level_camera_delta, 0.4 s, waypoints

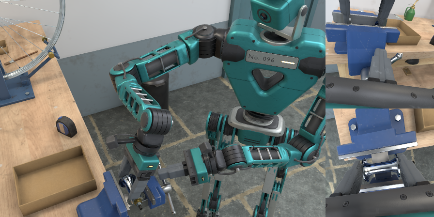R -95 713 550, -37 91 -17, -43 0 90, 68. L -6 746 609, -97 17 -14, -15 0 99, 0. Camera 841, 0 64 77, 100 1 0

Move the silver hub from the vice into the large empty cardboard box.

R491435510485498530490 L500500500500500500501
